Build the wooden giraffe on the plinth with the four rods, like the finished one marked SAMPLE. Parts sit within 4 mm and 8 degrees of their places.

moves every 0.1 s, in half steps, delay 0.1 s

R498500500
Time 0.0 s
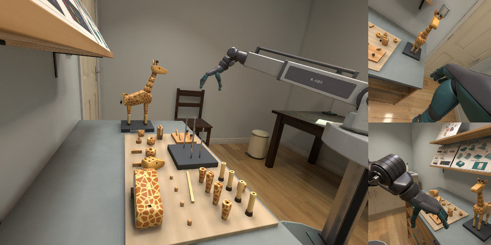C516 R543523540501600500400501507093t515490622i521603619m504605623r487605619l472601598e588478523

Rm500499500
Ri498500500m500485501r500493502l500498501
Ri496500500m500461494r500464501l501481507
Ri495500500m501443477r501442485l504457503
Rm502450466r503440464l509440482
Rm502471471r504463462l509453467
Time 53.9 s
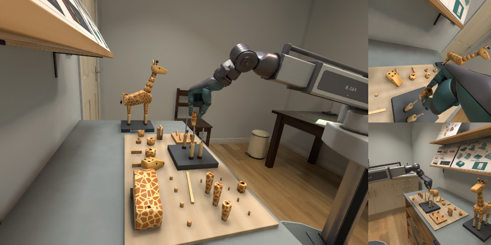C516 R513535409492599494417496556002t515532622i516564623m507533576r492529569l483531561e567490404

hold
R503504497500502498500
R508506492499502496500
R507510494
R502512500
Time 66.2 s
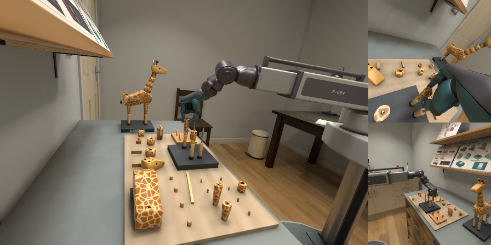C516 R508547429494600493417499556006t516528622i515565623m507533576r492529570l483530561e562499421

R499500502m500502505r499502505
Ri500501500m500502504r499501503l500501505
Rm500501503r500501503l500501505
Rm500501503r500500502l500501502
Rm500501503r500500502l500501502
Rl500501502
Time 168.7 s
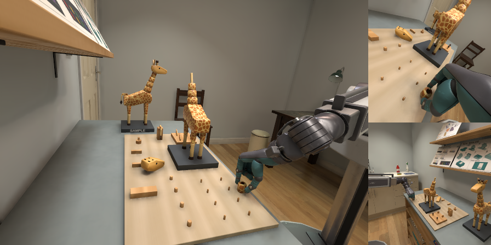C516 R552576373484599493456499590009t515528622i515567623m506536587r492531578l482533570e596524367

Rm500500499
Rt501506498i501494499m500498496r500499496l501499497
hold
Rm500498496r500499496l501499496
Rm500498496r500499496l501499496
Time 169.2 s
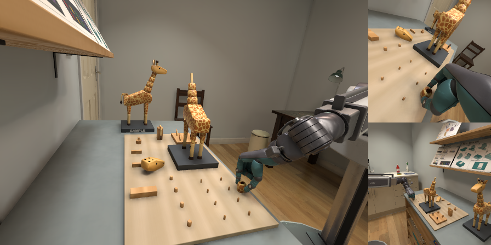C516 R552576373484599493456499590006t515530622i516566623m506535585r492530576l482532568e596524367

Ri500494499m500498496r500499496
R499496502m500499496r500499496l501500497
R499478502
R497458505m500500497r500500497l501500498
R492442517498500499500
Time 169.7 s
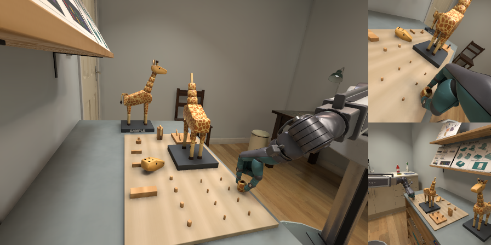C516 R552574373484599493456499590005t515530622i515566623m506533579r492529570l483531562e596522367

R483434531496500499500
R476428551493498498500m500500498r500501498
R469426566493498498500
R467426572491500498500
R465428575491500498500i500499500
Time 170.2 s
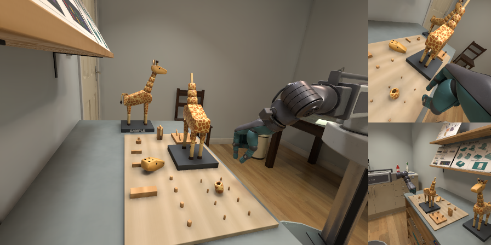C516 R547556383486598489455504589000t516534621i516560622m507533576r492529568l483531561e593506377

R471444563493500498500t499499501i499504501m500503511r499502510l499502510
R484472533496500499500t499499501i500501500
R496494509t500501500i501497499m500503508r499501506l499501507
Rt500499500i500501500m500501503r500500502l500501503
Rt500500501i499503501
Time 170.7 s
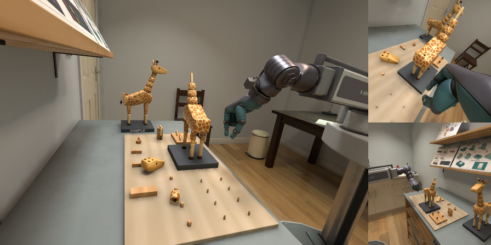C516 R542544394488598483455510589000t515534621i516560622m507536586r491531578l482532570e588496389

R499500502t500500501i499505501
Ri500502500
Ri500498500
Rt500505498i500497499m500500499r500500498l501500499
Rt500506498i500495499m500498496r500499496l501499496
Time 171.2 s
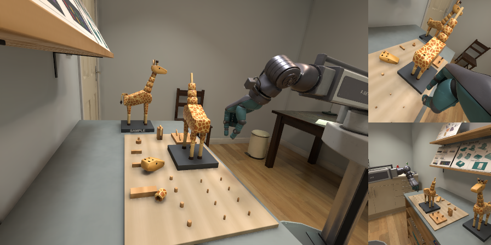C516 R542545395488598483455510589000t515534622i516563622m507536587r492531579l482533571e588496389

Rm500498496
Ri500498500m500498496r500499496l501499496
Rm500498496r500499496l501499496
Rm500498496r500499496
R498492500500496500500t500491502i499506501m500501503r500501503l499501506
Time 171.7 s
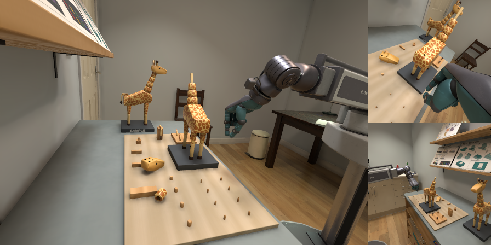C516 R542545394488598483455510589000t515539620i516559622m507534582r492530574l483531565e588496389

R496478499500490500500t500487501i499510501m500501503r500501503
R488474495502484500500t500486501i499512501m500501503r500501503
R479482489504478501500t500489500i500509500m500502503r499501502
R470492481505472503500
R465502476505466503500
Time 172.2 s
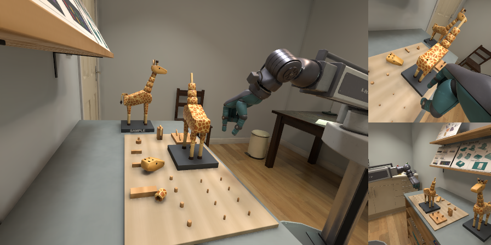C516 R540540393489598484446508583013t515525622i515571623m507535585r492531577l481532570e587493389

R465510474505464503500
R467516477505464503500
R470518479507462502500
R470518481507462502500
R470516481505462503500
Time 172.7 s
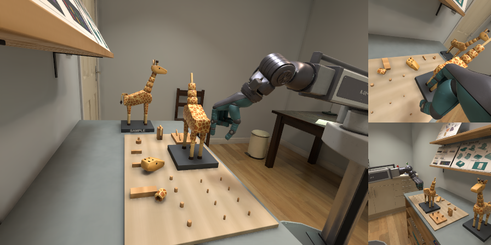C516 R532542387492599486423503564018t515522622i515573623m507536587r491532578l481532571e583496387

R473516482505462503500
R473518482505464503500
R473518484505464503500
R475516484505462503500
R477516483505462503500
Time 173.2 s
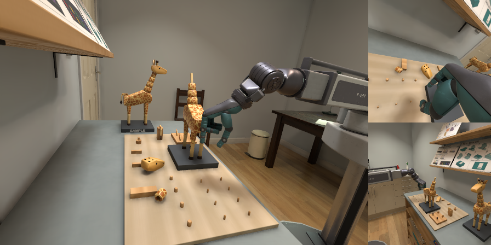C516 R524548381495599490405499530018t515522622i515573623m507536587r491532578l481532571e578500389

R475516484505464503500
R475516484505464503500
R475516484505462503500
R475518484505462503500
R476518485507464502500
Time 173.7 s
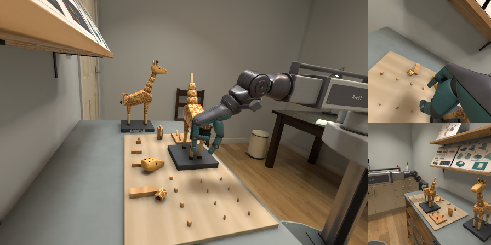C516 R518552375496600494400496495018t515522622i515573623m507536587r491532578l481532571e572504391

R478518485507464502500
R477516483505462503500
R475516484505462503500
R475518484505462503500
R475520484504462501500
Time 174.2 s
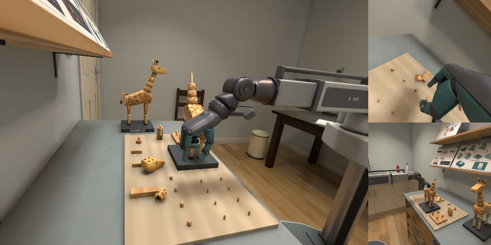C516 R512557371495600499408495461018t515522622i515573623m507536587r491532578l481532571e563508392

R475518482504464501500
R473518482505464503500
R473520482505462503500
R473520482505462503500
R470522481505462503500
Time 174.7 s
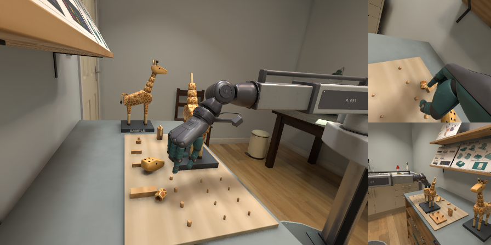C516 R505563365494600502428496431018t515522622i515573623m507536587r491532578l481532571e550512392

R470524479507462502500
R468524479507464502500
R468522479505468503500
R473520482502474501500
R481518488502480501500
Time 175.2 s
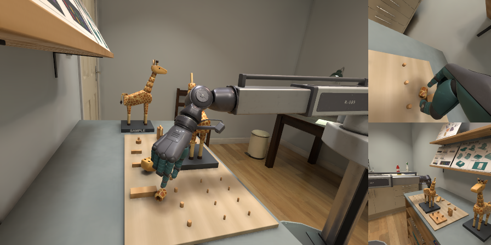C516 R497568360490599505452499412018t515522622i515573623m507536587r491532578l481532571e535517389

R486512495500488502500
R494506500
hold
R500498502500500500500
hold
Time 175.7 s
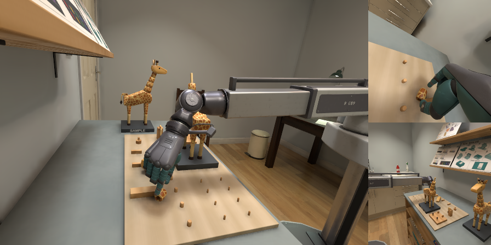C516 R493572357489599504464500407018t515522622i515573623m507536587r491532578l481532571e530519388

hold
hold
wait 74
R498514500500498500500
R496528499
R496532499
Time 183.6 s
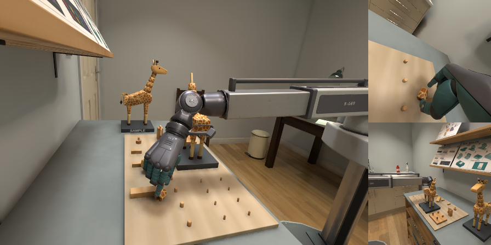C516 R493574357489599505465500406018t515522622i515573623m507536587r491532578l481532571e530520388

R496526501
R499514502
hold
hold
Rt500504500i500491499
Rt500507500i500490499
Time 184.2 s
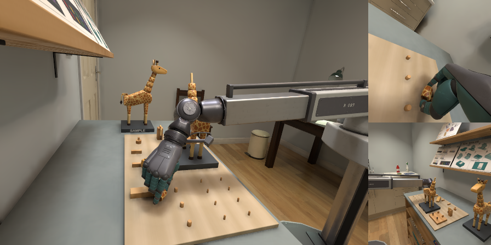C516 R493578357489599505465500406018t515522622i515573623m507536587r491532578l481532571e529525388

Rt500510500
Rt500504500
Rt500500499i500499500
Rt501504498i501495499m500499497r500499497l502500498
Rm500498496r500499496l502499496
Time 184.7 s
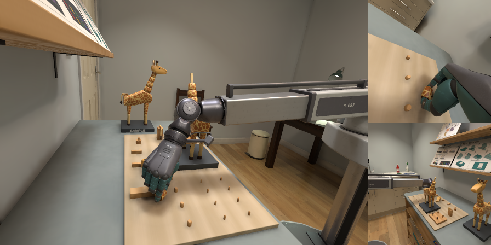C516 R493578357489599505465500406008t515527622i515565623m507536587r491532578l481532571e529525388

Rt501506499i501494499m500498496r500499496
Rt500506499m500498496r500499496l502499496
Rm500498496r500499496l502500496
Rm500499496r500499496
Rm500499496r500499496l501500498
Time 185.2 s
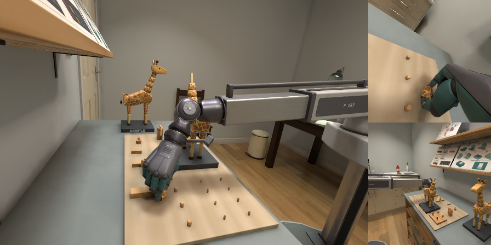C516 R493578357489599505465500406005t515528622i516564622m507533580r491530572l483531564e529525388

hold
Rm500500497r500500496l501500499
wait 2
R500482502
R500466500
R503466495500508500500
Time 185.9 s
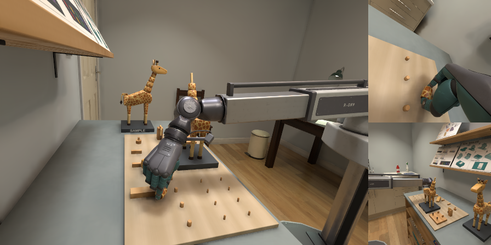C516 R493576357489599505465500406005t515528622i516563622m507533576r492529569l483530561e529524388

R503476489500518500500
R505486480500526500500
R506496474498530500500
R506506474498532500500
R506512476500532500500
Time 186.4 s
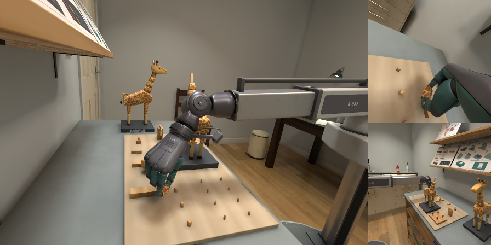C516 R494572352490599506446500416005t515528622i516563622m507533576r492529569l483530561e534519382

R505514478500528500500
R503514481500524500500
R502514485500518500500
R501512489500512500500
R501508496500506502500
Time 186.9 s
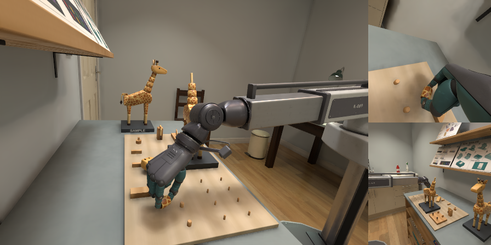C516 R495576346492599509429500430005t515528622i516563622m507533576r492529569l483530561e540522373

hold
R500500502500500500500
hold
hold
R499506502501502498500
R499512502501504498500t501506499i500496499
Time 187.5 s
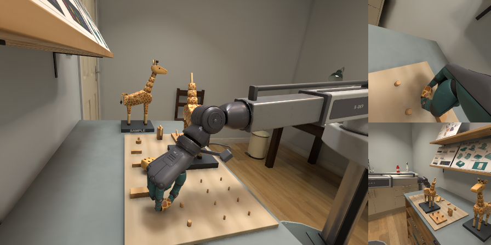C516 R495576346492599509428500431005t515528622i516563622m507533575r492529569l483530561e541523372

R498510500
hold
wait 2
Rt500502500i500497500r500500499
Rt500499500i500499500r500500501l500500501
Ri500501500r499500500l499500500
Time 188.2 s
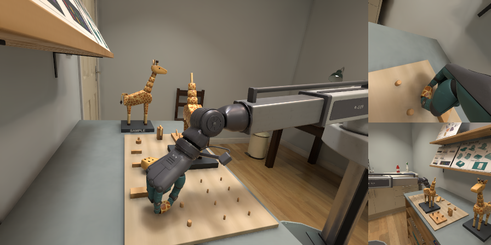C516 R495578346493599510426501432005t515528622i515564622m507533575r492529569l483530561e541524371

Rt500499500r500500499l501500500
Ri500501500r500500499l501500500
Rt500499500i500502500l501500500
Rt500496500i500505500
Ri500504500
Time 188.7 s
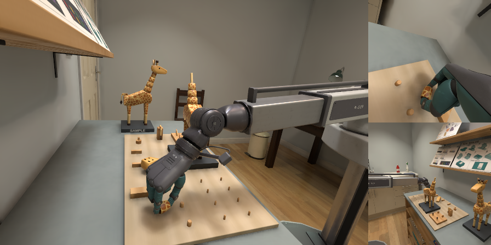C516 R495578346493599510426501432008t515526622i515566623m507533575r492529569l483530561e541524371

Rt500496500i500504500m500501503r500500503l500500502
Ri500503500l500501504
Ri500503500m500501503r500501503l500501505
Rm500501503r500501503l500501505
Ri499502500m500501503r500501503l500502504
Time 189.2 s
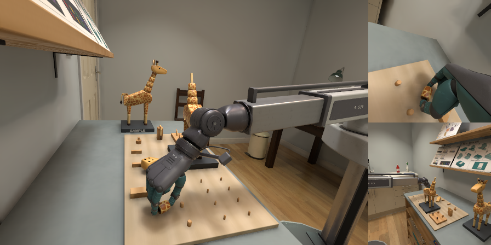C516 R495578346493599510426501432016t515522622i516572623m507534579r492530573l482531565e541524371

Rm500501503r499501503l500501502
Rm500501503r499501503l500501502
Rm500501503l500500503
Rm499501503
R500490502500502498500m499501503
R500474502500504498500
R499470502498512500500t500502500i500498500m500500502
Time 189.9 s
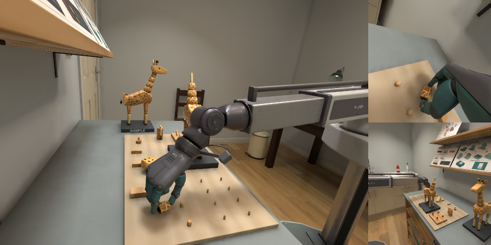C516 R495577346493599510426502433018t515522622i515573623m506536585r491532578l482532570e540524371

R499478502498526500500t500505499i500497500m501500500r500499499l501500500
R500486502498534500500t500501500i500501500m500500501r501500500l501501501
R500488502496538501500t500502500i500499500
R499488502496538501500t500499500i500500501
R499488502496538499500t500499500r499500499
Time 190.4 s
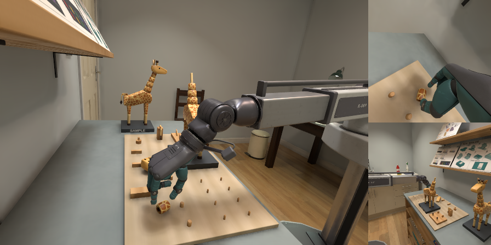C516 R495572346495599509410500455015t515525622i515572623m506536587r492532579l482532570e544519368

R500490502496538499500
R500490502496538501500i500501500
R500490502498538500500i500500499
R500490502498538500500i500500499
R499492502496538501500i500500499
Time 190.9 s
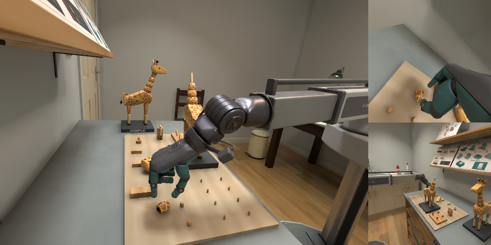C516 R496569346498600507401499489015t515524622i515572623m506536587r491532578l482533571e547517361

R499492502496538501500i500500501
R500492500498538499500
R500496500498538499500
R499502502496538501500
R499508502496538501500i500502500
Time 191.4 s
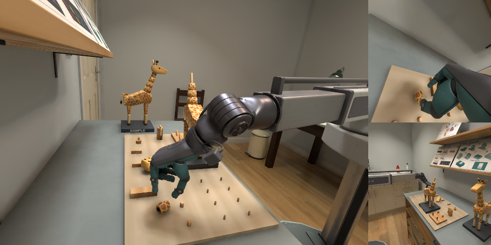C516 R496567346500600504403499525015t515524622i515572623m506536587r491532578l482533571e546516353

R498510500498538500500
R498510500498538499500
R499510502498538499500
R499510502498534500500
R498510500498528500500
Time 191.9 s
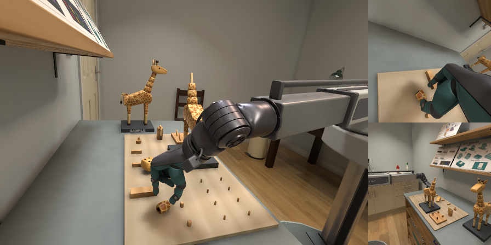C516 R495570346500600501418499558016t515524622i515573623m506536587r491532578l482533571e543518346

R498508500498520500500
R499504502500510500500
R500502502500504498500
hold
R499498502500500500500
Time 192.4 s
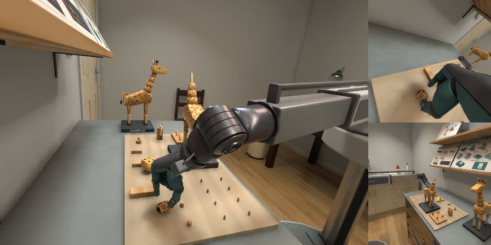C516 R495572346500600501426500568016t515524622i515573623m506536587r491532578l482533571e541519342

R499498502
hold
R500502500500502500500
R498508500501506498500
R499514502503510497500
R499520502503512497500
R500520502501510498500
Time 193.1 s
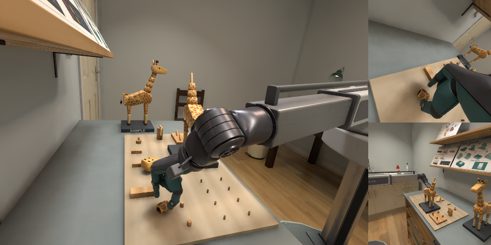C516 R495573346501600502429499571016t515524622i515573623m506536587r491532578l482533571e539521341

R499520502
R499516502
hold
hold
Rt500501500i500493499
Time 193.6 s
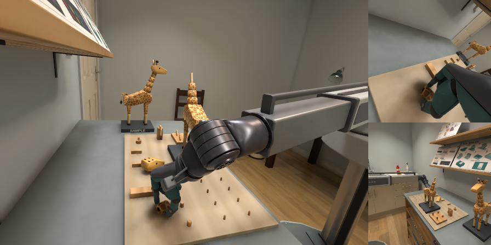C516 R495578346502600503433499574016t515524622i515573623m506536587r491532578l482533571e538525339

Rt500505500i500490499
Rt500508500i500492499
Rt500509500i500498500
Rt500499500i500503500
Rt501502499i501496500m500499498r500499498l501500499
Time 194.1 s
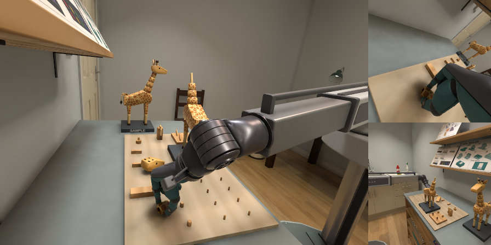C516 R495578346502600503432499574007t515529622i515566623m506536587r491532578l482533571e538524339

Ri501494499m500498496r501499496l501499496
Rt500505498m500498496
Rt500506498m501498496r500499496l501499496
Rm501498496r500499496l501499496
Rm500499496r500499496
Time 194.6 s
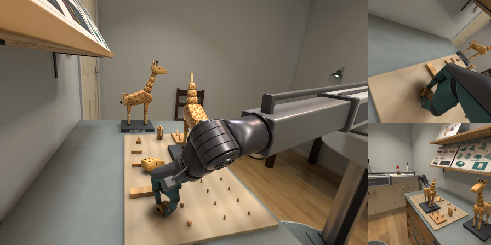C516 R495578346502600503432499574006t515529622i516565622m506534583r492531575l482532567e538524340

R500496500m500499496r500499496l501500497
R500480502t500504499r500499496
R500458506496500501500i500495499m500500497
R498436517491498504500
R499422529486498510500r500500497
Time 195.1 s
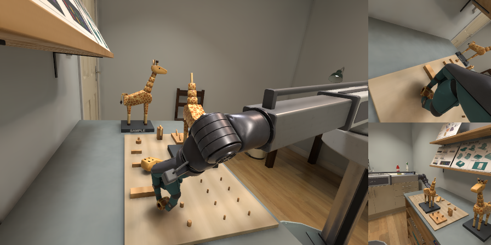C516 R495573346502600502432500574004t515530621i516565622m507533577r492529570l483531562e538521340

R500412539481496513500
R498406548477496514500
R499404554473496515500
R500406556471496516500
R500408558469496518500
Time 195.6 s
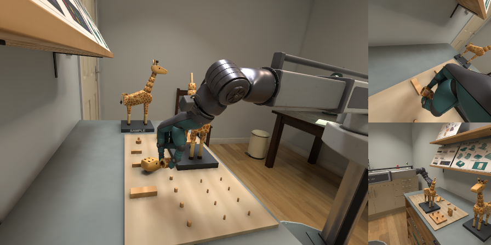C516 R495550356491598483430506571005t515529621i515565622m507533576r492529569l483531561e545500358

R499410562468496518500
R499416562468498518500
R499420562468498520500
R499424562468498520500
R500428566468498518500
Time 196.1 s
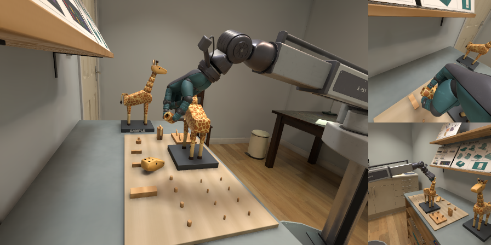C516 R494526371475586455426513566005t515529621i515565622m507533576r492529569l483531561e554485384

R500430566468498518500
R500432566466500519500
R501436570466500519500
R500440572468500518500
R500442574467500517500
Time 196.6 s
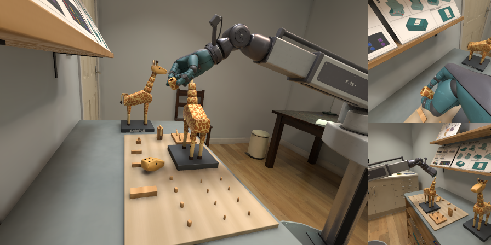C516 R494508385464566434423519561005t515529621i515565622m507533576r492529569l483531561e561478409

R501446578465502517500
R501452584466502519500
R501456586468502518500
R503464592467502517500
R504474598465502517500
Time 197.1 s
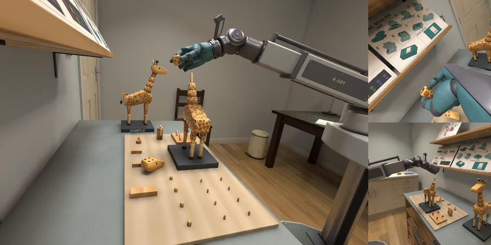C516 R495491408454533417419523554005t515529621i515565622m507533576r492529569l483531561e566477433

R506488604465502515500
R506502606467504515500
R509524603469504514500
R510540598470504514500
R511552584476504512500
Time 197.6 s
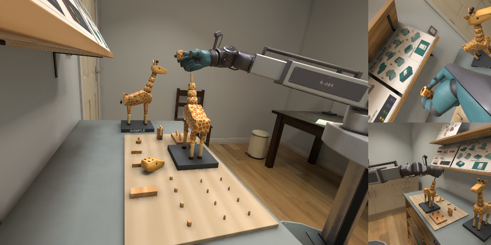C516 R497488435450499414417527548005t515529621i515565622m507533576r492529569l483531561e570488457

R511558567480502509500
R511550545485502506500
R509536527490502502500
R505518513494500501500
R501506504498500500500
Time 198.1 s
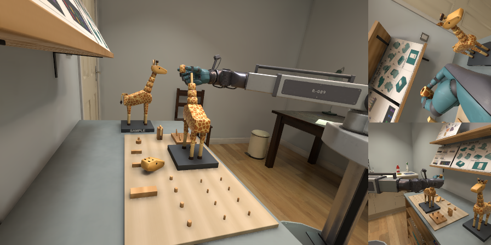C516 R500499450449482416416528546005t515529621i515565622m507533576r492529569l483531561e573505469

hold
hold
hold
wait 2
R498502500
hold
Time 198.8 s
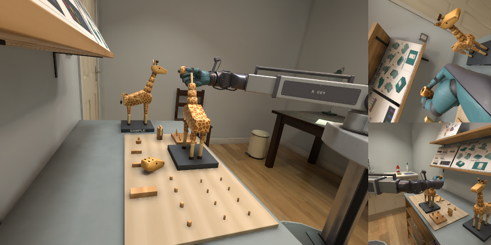C516 R500501451449480417416529545005t515529621i515565622m507533576r492529569l483531561e573506469

hold
hold
R514494488
R527488477500502498500
R534484473499502496500
R533488475499502496500
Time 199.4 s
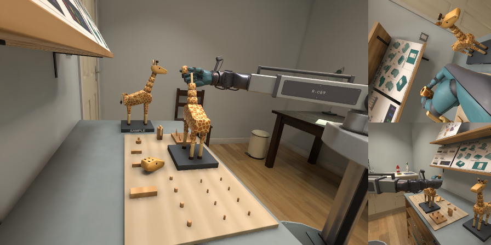C516 R503500449448480417416529546005t515529621i515565622m507533576r492529569l483531561e576505467

R524496480
R511506487
R502512493
R501512496
R500508498
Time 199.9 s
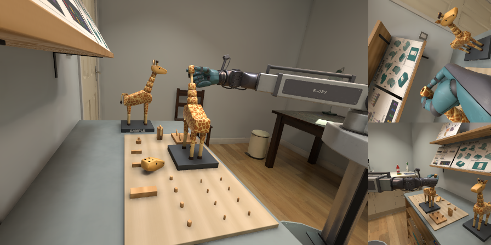C516 R509499444447481418417531546005t515529621i515565622m507533576r492529569l483531561e582504462

hold
hold
hold
R502520493
R505538486
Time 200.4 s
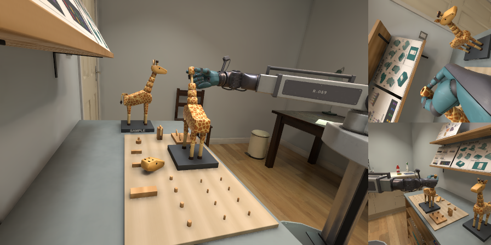C516 R509500444447481417417531546005t515529621i515565622m507533576r492529569l483531561e583505462

R503540487
R501534489t500503500i500496500r500500499
R500520494t500501500i500499500l501500500
Rt500500499i500501500r499500500l499500500
Rt500499500r499500500l499500500
